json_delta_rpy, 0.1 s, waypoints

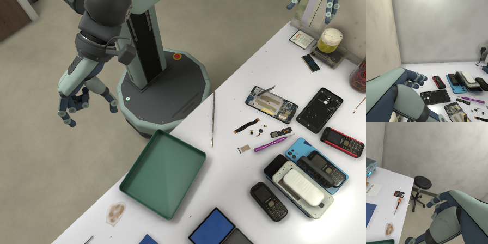R 421 -417 340, 39 -22 -90, -39 -92 6, 45, tips 13 0 103, 13 77 102, 5 37 63, -9 34 56. L 532 155 240, 19 -73 -66, -97 -26 1, 81, tips 13 10 103, 18 -89 104, 3 -89 105, -11 -90 102. Camera 725 -434 803, -34 25 -91, 70 71 -7

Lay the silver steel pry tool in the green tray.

{"right": {"position": {"x": 16.4, "y": 3.9, "z": -10.1}, "rotation": {"roll": -3.7, "pitch": -1.4, "yaw": 8.6}, "grip": 0.38, "thumb": {"thumb_x": 0.0, "thumb_y": 11.0, "thumb_z": -12.0}, "index": {"index_x": 0.0, "index_y": -9.0, "index_z": -11.0}, "middle": {"middle_x": 0.0, "middle_y": 0.0, "middle_z": -0.1}, "ring": {"ring_x": 0.0, "ring_y": 0.0, "ring_z": -0.1}}, "left": {"position": {"x": -0.3, "y": 0.0, "z": -0.5}}}
